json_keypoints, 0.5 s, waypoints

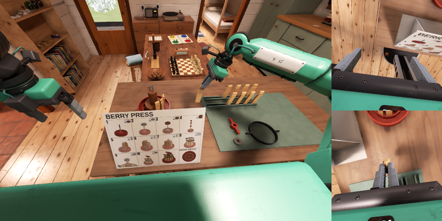R 560 -232 251, 3 34 -94, 100 -7 1, 7. L 349 298 336, 0 0 -100, 1 -100 0, 110. Base. Camera 129 -6 616, 61 -5 -79, -8 -100 0
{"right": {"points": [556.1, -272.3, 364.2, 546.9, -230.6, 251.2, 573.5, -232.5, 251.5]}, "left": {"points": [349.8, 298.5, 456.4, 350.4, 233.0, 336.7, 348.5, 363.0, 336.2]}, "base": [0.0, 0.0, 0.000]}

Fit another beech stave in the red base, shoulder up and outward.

{"right": {"points": [517.0, -84.6, 330.8, 512.8, -41.9, 218.3, 532.7, -44.2, 218.5]}, "left": {"points": [349.9, 299.2, 456.2, 350.5, 233.7, 336.4, 348.7, 363.7, 335.9]}}
